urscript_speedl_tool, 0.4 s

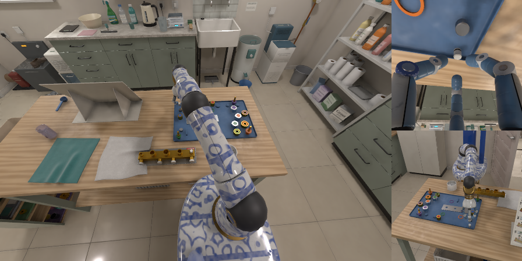R -106 638 713, -10 96 26, -97 -16 20, 32, tips 0 -24 147, 21 12 147, -21 12 147. Base. Head -4 54. Camera 1588, 0 81 59, 100 0 0

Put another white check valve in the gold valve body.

speedl(in_tool([-0.018, 0.009, 0.031, -0.01, 0.00, -0.01]), a=5)
rq_move(199)
set_thumb([0.000, 0.000, 0.000])
set_index([0.000, 0.000, 0.000])
set_middle([0.000, 0.000, 0.000])
set_base([0.000, 0.000, 0.000])
set_head([0.00, 0.00])
